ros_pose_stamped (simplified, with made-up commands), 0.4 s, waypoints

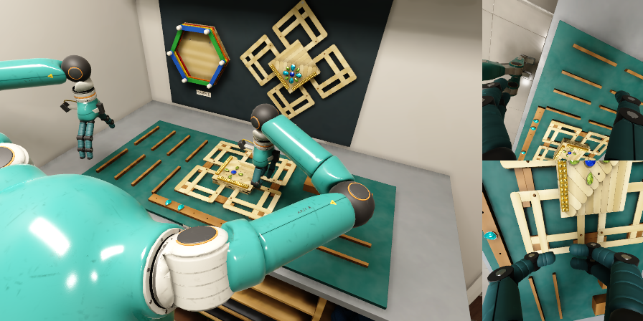R 523 -177 907, 11 0 -99, 99 -4 11, 19, tips 0 -19 130, 12 17 131, -12 18 131. L 392 338 979, 1 0 -100, 94 33 1, 126, tips 0 88 138, 12 -86 139, -12 -87 139. Base. Camera -139 -399 1507, 73 33 -60, 42 -91 2
right_pose: {position: {x: 0.5227, y: -0.1773, z: 0.9075}, orientation: {x: 0.721, y: 0.691, z: 0.041, w: 0.039}}
right_gripper: {position: 0.0188}
right_thumb: {thumb_x: 0.0000, thumb_y: -0.0186, thumb_z: 0.1299}
right_index: {index_x: 0.0115, index_y: 0.0169, index_z: 0.1306}
right_middle: {middle_x: -0.0115, middle_y: 0.0178, middle_z: 0.1311}
left_pose: {position: {x: 0.3920, y: 0.3379, z: 0.9793}, orientation: {x: 0.577, y: 0.817, z: 0.005, w: 0.004}}
left_gripper: {position: 0.1261}
left_thumb: {thumb_x: 0.0000, thumb_y: 0.0880, thumb_z: 0.1379}
left_index: {index_x: 0.0115, index_y: -0.0864, index_z: 0.1390}
left_middle: {middle_x: -0.0115, middle_y: -0.0867, middle_z: 0.1388}
base: {forward: 0.0000, left: 0.0000, turn_left: 0.000}

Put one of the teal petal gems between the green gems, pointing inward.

right_pose: {position: {x: 0.4588, y: -0.2095, z: 0.8907}, orientation: {x: 0.464, y: 0.886, z: 0.027, w: 0.015}}
right_gripper: {position: 0.0193}
right_thumb: {thumb_x: 0.0000, thumb_y: -0.0187, thumb_z: 0.1298}
right_index: {index_x: 0.0115, index_y: 0.0171, index_z: 0.1304}
right_middle: {middle_x: -0.0115, middle_y: 0.0180, middle_z: 0.1310}
left_thumb: {thumb_x: 0.0000, thumb_y: 0.0882, thumb_z: 0.1378}
left_index: {index_x: 0.0115, index_y: -0.0861, index_z: 0.1393}
left_middle: {middle_x: -0.0115, middle_y: -0.0865, middle_z: 0.1388}
base: {forward: 0.0001, left: -0.0002, turn_left: 0.000}
